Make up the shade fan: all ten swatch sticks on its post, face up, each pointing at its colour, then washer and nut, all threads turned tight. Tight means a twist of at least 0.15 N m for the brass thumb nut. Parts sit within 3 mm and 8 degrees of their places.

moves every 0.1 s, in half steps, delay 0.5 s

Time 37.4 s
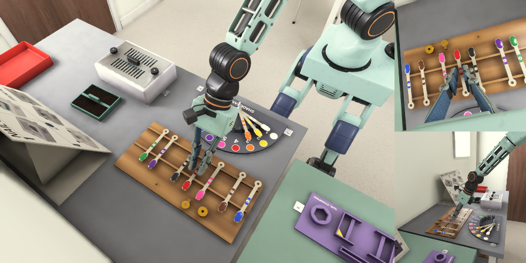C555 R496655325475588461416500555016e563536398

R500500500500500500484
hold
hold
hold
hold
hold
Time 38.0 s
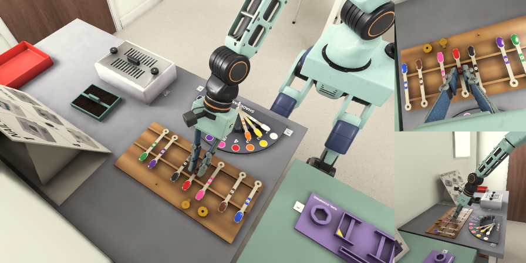C555 R496657325475588461416500555016e562537397

hold
hold
R502486500
R504468502
R514444518500496500500
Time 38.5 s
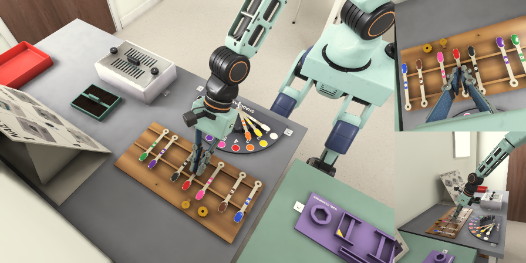C555 R496657325475588461416500555008e562537397

R528428538500488498500
R545432562500480498500
R559448580500474498500
R570466591500470500500
R573480593500468498500
R572494591500468498500
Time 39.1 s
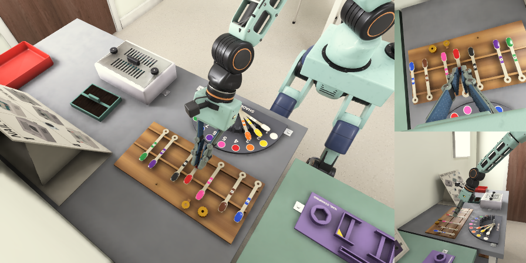C555 R498648327475588460415500553008e566533400

R568506589500470498500
R556522573500476498500
R540534551500482498500
R521534527500490498500
R509526511500496498500
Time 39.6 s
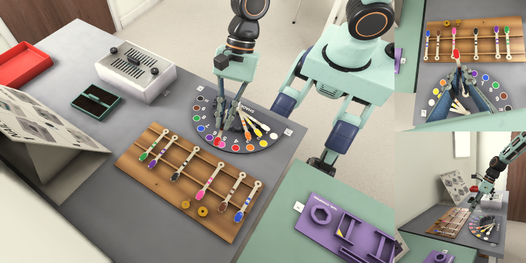C555 R515637350485588455405499530008e583523419

R504516502
hold
hold
hold
R500504500
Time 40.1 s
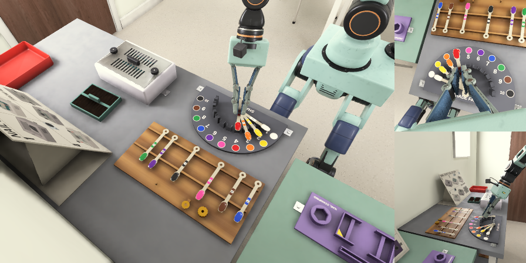C555 R525643364493588453401500515008e589521425

R498508500
R498512500
R500514502
R500514502
R500510500502500502500
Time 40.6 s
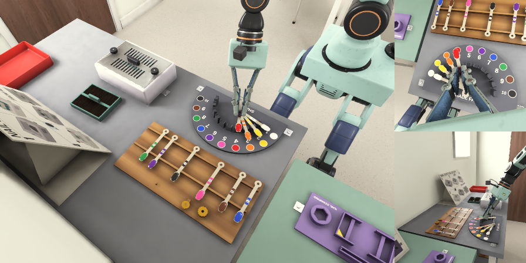C555 R526645364493588453401500514008e587522426

R500506500
hold
hold
R500506500
R500514500
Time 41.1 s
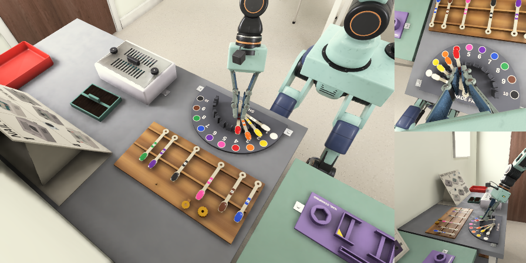C555 R525648364493588453401500514008e584523427

R500518500
R500520500
R500516500
R500510500
R500504500
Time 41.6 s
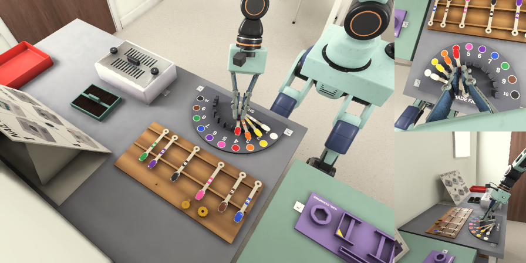C555 R526649364493588454401499514008e583523427

R500502500
hold
hold
R500500500498500500510
R500500500498500500508
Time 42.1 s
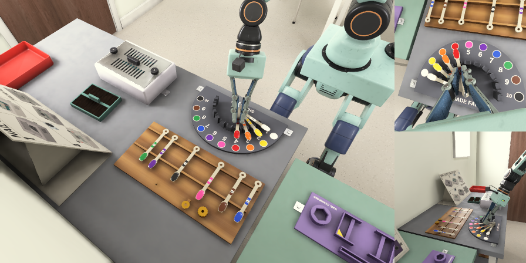C555 R525653364493588454401499514008e579525429

R500500500500500500500
hold
hold
hold
R500486500
R498468496
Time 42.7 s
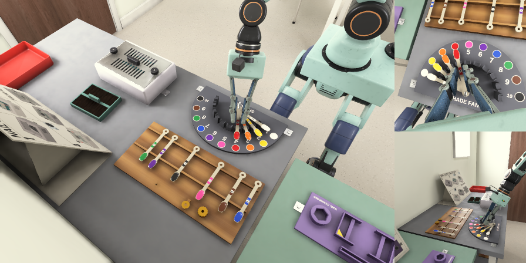C555 R525653364493588453401499514016e579526429

R489448475500506500500
R476436451500514498500
R463446423500522498500
R455466402500528500500
R451486391500530500500
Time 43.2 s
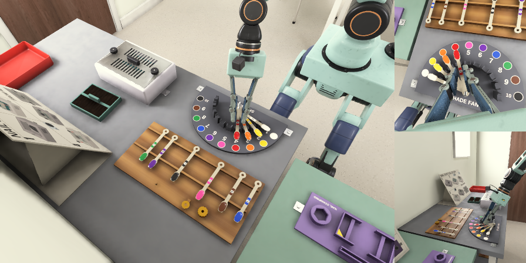C555 R525651364493588454401499514016e580525429

R451498389500530500500
R451512391498530500500
R454524400498528502500
R465536421500522502500
R476544447500516502500
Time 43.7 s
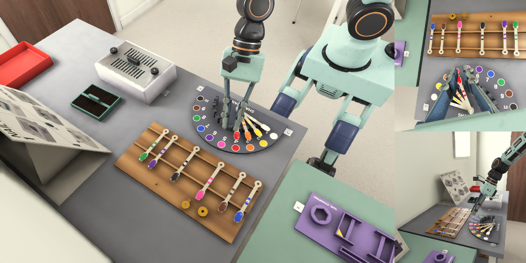C555 R517639346486589456405500531016e584522419

R487540474498510502500
R495530493
R498514502
R500506502
hold
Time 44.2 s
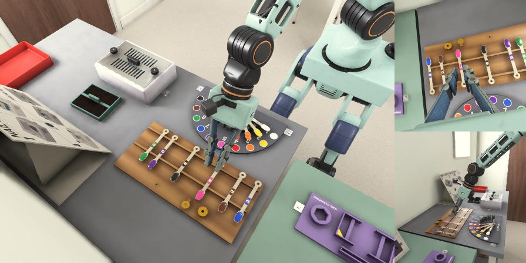C555 R506645320477589461415501553016e573529400

hold
R500510500
R500520500
R502526500
R502526500
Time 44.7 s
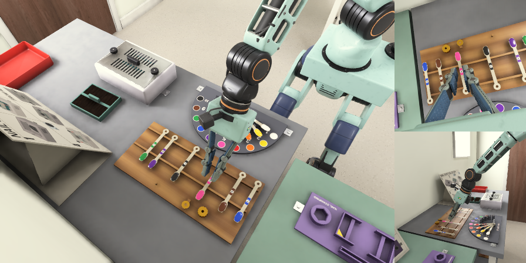C555 R505650318475588461417501555016e570532395

R502522500
R500514500
R500506500
hold
hold
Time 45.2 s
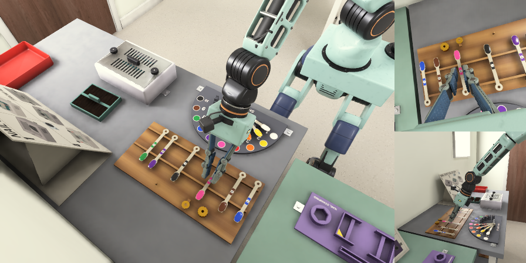C555 R505654318475588461417501555016e568533394

hold
R500500500502500500484
hold
hold
hold
hold
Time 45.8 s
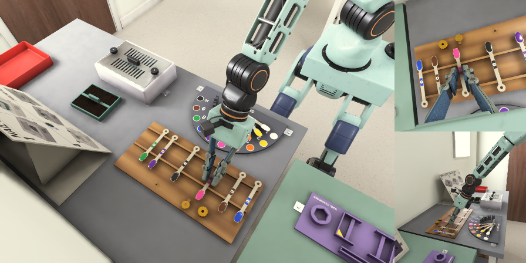C555 R505657318475588461417501555016e567535393

hold
hold
hold
R500486500
R502468504
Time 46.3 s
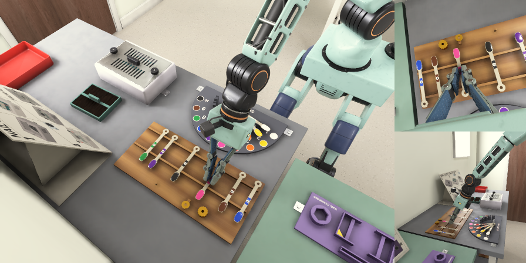C555 R505657318475589461417500555008e567535392

R507442523500498500500
R517428544500496500500
R528432572500494500500
R535448595500492498500
R539466609500490498500
R543480614500488498500
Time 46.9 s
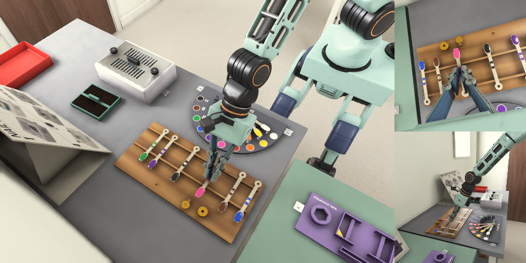C555 R506652319475589461416500555008e569533394

R541494610500488498500
R540506605500490498500
R532522586500492498500
R525534563502494498500
R514536534502496498500
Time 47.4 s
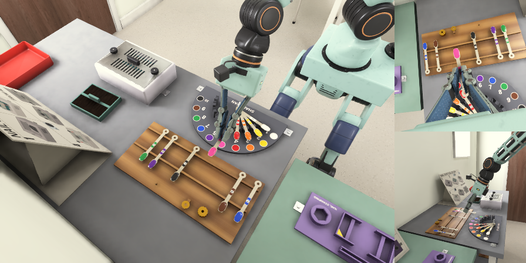C555 R514638342476588459413500549008e584523411

R507528513
R502516504
hold
hold
hold
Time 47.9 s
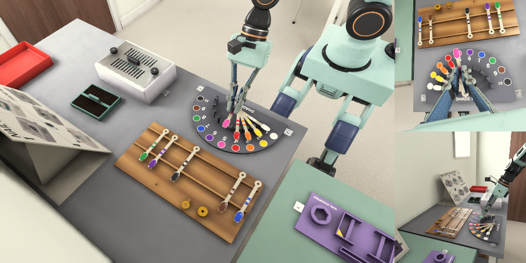C555 R522642365480588458410500543008e595519419

R500504500
R500510500
R500514500
R500514500
R500512500
R500510500
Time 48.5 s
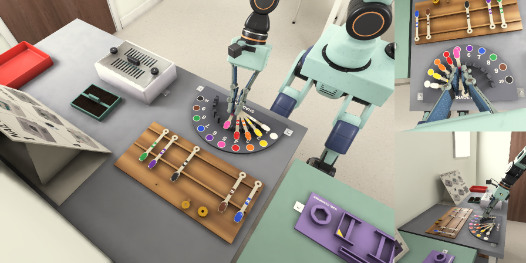C555 R522645366480589458409500543008e592520420

hold
hold
hold
R498506500
R498512500
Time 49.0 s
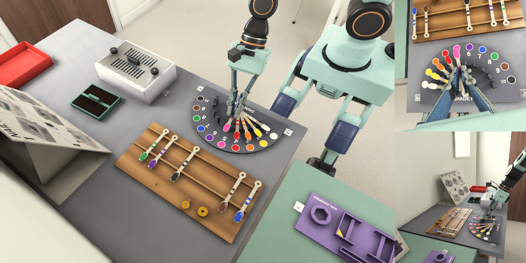C555 R522648366480589458409500543008e589521421

R500516500
R502518498500500502500
R500514500
R500510500
hold
hold
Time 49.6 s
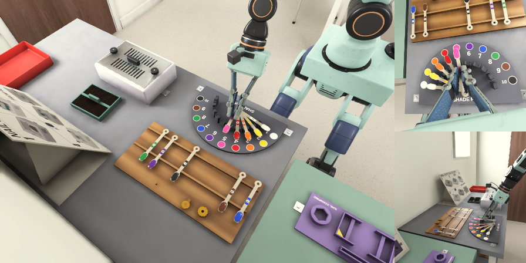C555 R522650366480589458409500542008e587522422

hold
R500500500500500500510
R500500500500500500508
hold
hold
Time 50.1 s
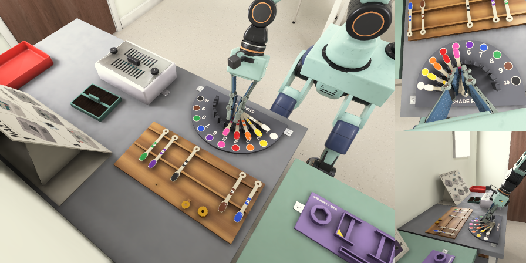C555 R522653365480588458410499543008e584523423

hold
hold
R498484500
R492466497
R471448487500502500500
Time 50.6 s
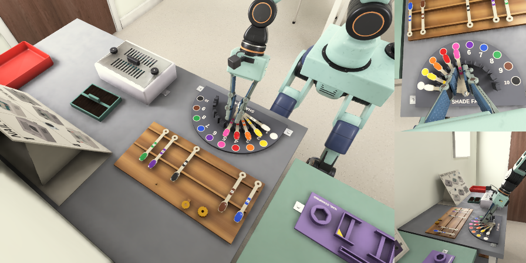C555 R522653365480588458410499543016e584523423

R443438473500504500500
R412450457500508498500
R392470447498510500500
R384490444498510500500
R384502444498510502500
R388516444498510502500
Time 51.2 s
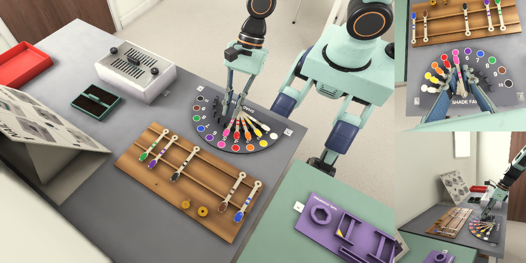C555 R518645363479588458410499543016e589521420

R392526447498510502500
R414538458498508502500
R439546471498506504500
R467540486
R489528495
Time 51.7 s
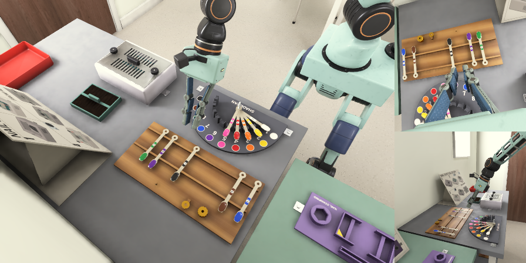C555 R489639349477588459414501551016e572528414

R500516500
hold
R502500500500502500500
hold
hold
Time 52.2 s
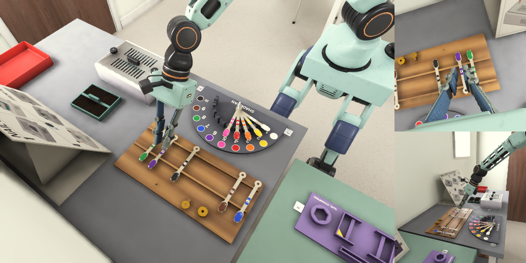C555 R472649341475588460416501555016e555541406

R498508500
R500516498
R500522498
R500524500
R500520500
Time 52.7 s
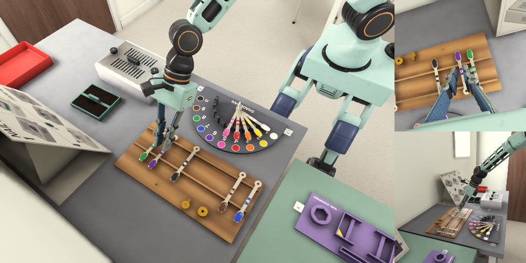C555 R472650341474588460417501556016e554541406

R500512500
R500504500
hold
hold
R500500500500500500484
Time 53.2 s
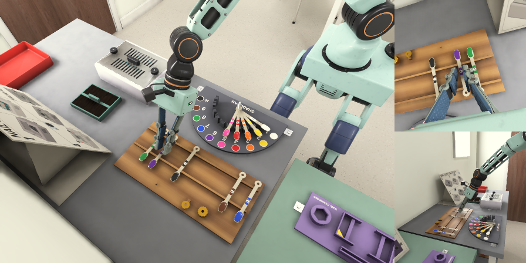C555 R472655340474588460417501556016e552543406

hold
hold
hold
hold
hold
hold
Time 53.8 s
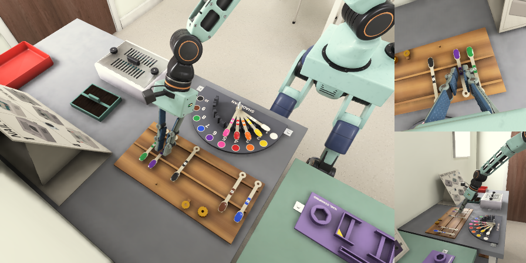C555 R472656340474588460417501556014e552544406

hold
R502486500
R506466503
R525442513500502500500
R547428528500506500500
R573432543500508500500
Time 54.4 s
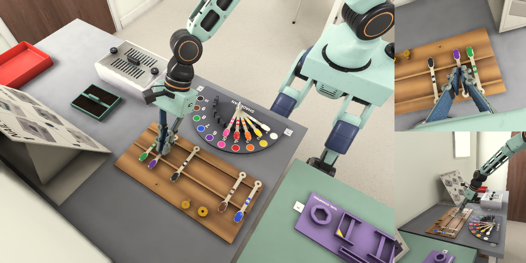C555 R472656340474588460417501556008e552544406

R594450554500510498500
R605468561500510498500
R609480561500510498500
R609494561500510498500
R606506559500510498500
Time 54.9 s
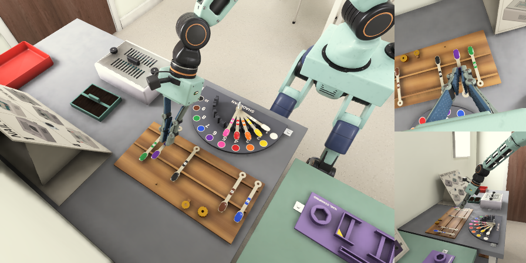C555 R477645343472587460418500558008e561536408

R587522551502508498500
R562534538502506496500
R534536520500504496500
R513528508
R504516502
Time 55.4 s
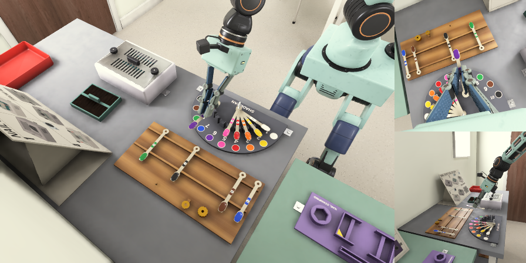C555 R505637359468587463424500565008e589521415

R502506500
hold
hold
R500504500
R500510500
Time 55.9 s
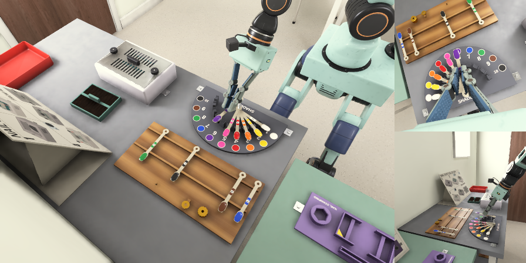C555 R519644367467588465428500569008e598519416

R500514500
R500514500
R500512500
R500510500
hold
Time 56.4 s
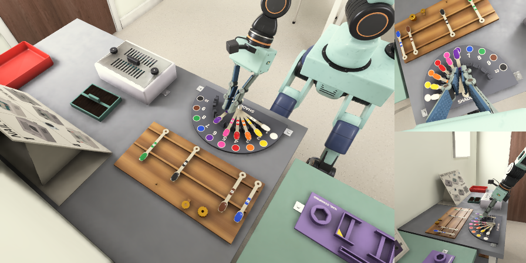C555 R519645367467588465428501569008e597519416

hold
hold
R500506500
R500512500
R498516500
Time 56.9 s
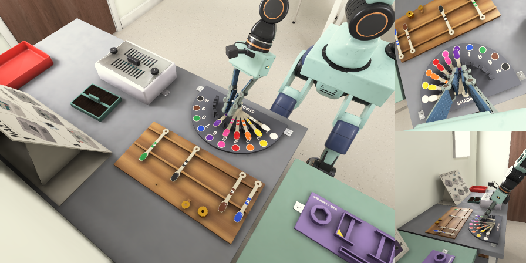C555 R519648367467588465428501569008e593520417

R498516500
R500514500
R500510500
hold
hold
hold
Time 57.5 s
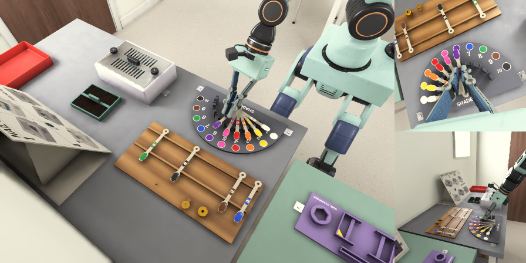C555 R519651367467588465428501569008e591520417

R500500500502500500510
R500500500502500500508
hold
hold
hold
